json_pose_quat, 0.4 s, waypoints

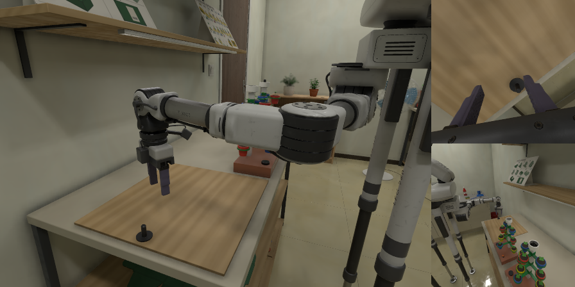R 694 275 131, -2 -3 -100, -86 50 0, 64. Base. Camera 329 758 434, 37 -88 -30, -92 -39 1
{"arm": {"position": [0.694, 0.275, 0.131], "rotation": [0.014, 0.499, -0.867, 0.007], "gripper": 0.064}, "base": [0.000, 0.000, 0.000]}

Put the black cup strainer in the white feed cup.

{"arm": {"position": [0.702, 0.339, 0.097], "rotation": [0.002, 0.499, -0.867, 0.000]}, "base": [0.001, 0.001, 0.000]}
